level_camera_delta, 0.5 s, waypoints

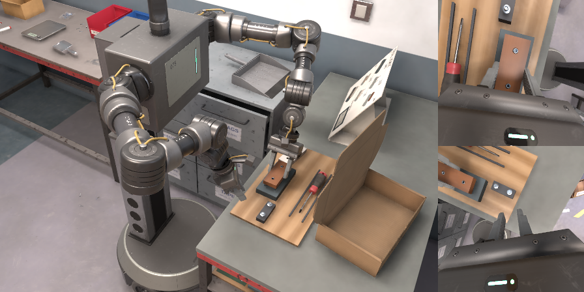R 70 969 885, 42 90 3, 7 0 -100, 26. L 210 1049 1058, -21 91 -37, -84 2 54, 49. Base. Camera 1114, 0 66 75, 100 0 0

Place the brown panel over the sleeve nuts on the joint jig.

R500500500 L499514501499500502489 B500500500
